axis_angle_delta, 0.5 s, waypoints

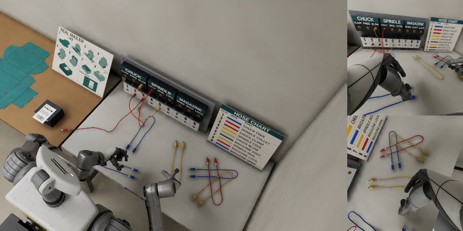R 514 -220 130, 48 69 -55, 18 -68 -71, 11, tips 16 31 122, 18 70 123, 7 47 80, -11 43 71. L 436 -3 142, 11 -62 -78, -99 -17 -1, 12, tips 16 -31 122, 18 -71 124, 6 -47 80, -11 -44 72. Base. Camera -95 -479 1715, 50 22 -84, 52 -85 8

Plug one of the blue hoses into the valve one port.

right position: 0.0 0.0 0.0; gripper: 1.1; thumb: 0.0 0.0 0.0; index: 0.0 0.0 0.0; middle: 0.0 0.0 0.0; ring: 0.0 0.0 -0.1
left position: -0.6 -1.1 -10.3; rotation: -0.93 0.12 0.34 1.3; gripper: 1.1; thumb: 0.0 0.1 0.0; index: 0.0 0.0 0.0; middle: 0.0 0.0 0.0; ring: 0.0 0.0 -0.1
base: 0.0 0.0 0.0
